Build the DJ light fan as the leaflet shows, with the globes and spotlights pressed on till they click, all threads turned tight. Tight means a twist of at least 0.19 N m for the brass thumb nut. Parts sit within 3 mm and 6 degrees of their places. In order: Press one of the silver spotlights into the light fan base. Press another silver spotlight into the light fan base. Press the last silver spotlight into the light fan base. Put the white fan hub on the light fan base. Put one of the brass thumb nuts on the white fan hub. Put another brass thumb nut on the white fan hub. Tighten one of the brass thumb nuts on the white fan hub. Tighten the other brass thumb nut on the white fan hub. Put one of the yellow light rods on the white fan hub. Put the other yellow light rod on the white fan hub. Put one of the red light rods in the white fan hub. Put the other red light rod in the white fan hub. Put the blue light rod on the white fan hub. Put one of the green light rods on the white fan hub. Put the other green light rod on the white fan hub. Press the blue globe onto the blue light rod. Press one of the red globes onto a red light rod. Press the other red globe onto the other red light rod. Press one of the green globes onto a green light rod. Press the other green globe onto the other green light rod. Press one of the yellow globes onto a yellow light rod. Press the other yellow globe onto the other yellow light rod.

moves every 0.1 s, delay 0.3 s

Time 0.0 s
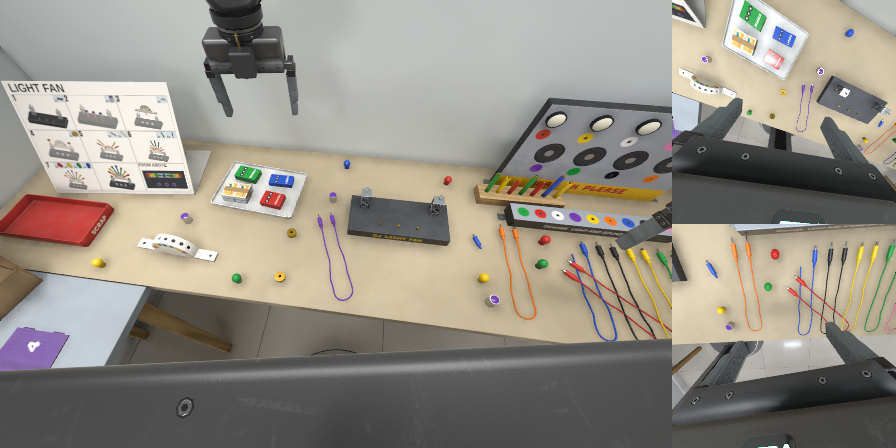C558 R638602309500600500600500504110e649508254 L464576365500600500600500504110e422499320

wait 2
R500500499
R500502497500498501500
R500503495500497502500
R500504493500497502500
R499506492500495502500e505509491
R498508491500494503500e507513489
R496510490500493504500e507514488
R495511489501491504500e506515488
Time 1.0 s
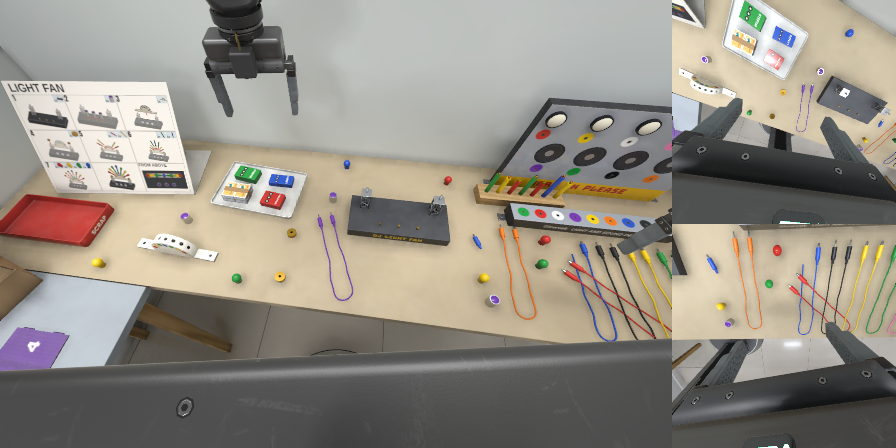C558 R638603307497600500600503508110e650510251 L465576365500600500600500504110e423499320

R493513488501490505500e506517488
R490514489501489506500e507519488
R487515490501487507500e507522491
R485516491501485507500e507523492
R482517492502483507500e506525495
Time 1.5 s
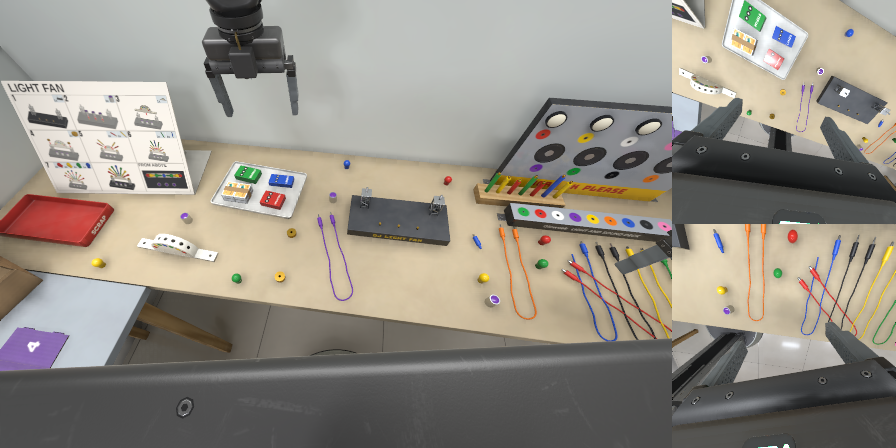C558 R635609301489599500597510524110e654519244 L465576365500600500600500504110e423499320

R478517494503482507500e506526496
R475517495504480508500e504527501
R474516497504478508500e504527504
R473514499504477507500e504526507
R471513500505476507500e502525511
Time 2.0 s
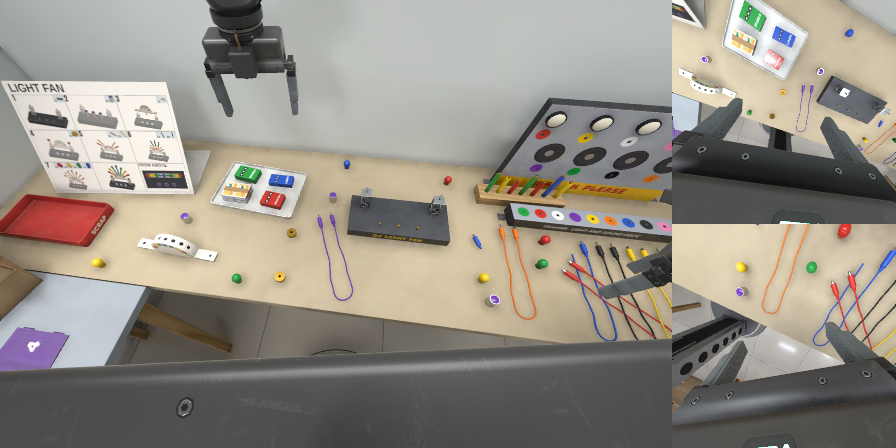C558 R625618297476597499583521552110e657532242 L465576365500600500600500504110e422499320

R471511501506475507500e501523512
R471509502506473506500e502520517
R473507502506473505500e500516520
R474504503507473505500e499512521
R476503503507472505500
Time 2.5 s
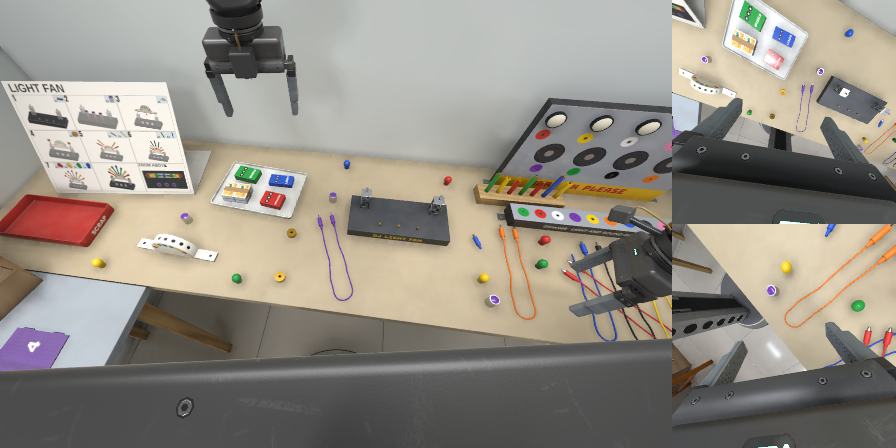C558 R611625297465594495548523584110e658544248 L465576365500600500600500504110e423499320

R479502503507472503500
R483500503507473502500e497507521
R486498502507474502500e496497522 Le499499500
R489497502506474501500e497493522
R491495502507472500500e496490523
